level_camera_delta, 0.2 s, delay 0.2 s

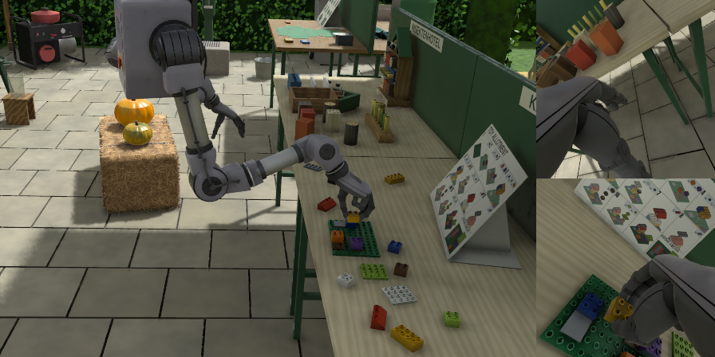R 273 752 1477, 0 100 0, 100 0 0, 25, tips 14 26 124, 22 66 125, 5 66 125, -12 43 56, -28 40 50. L -128 793 2205, 0 100 0, -95 0 -30, 96, tips 15 12 123, 26 -105 124, 5 -106 125, -16 -106 122, -40 -102 103. Base. Camera 819, 2 40 91, 100 -4 0

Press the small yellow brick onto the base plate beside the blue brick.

R500503501500500500485t506533487i499483494m500484493r500500500l500500500 L500500501 B500500500
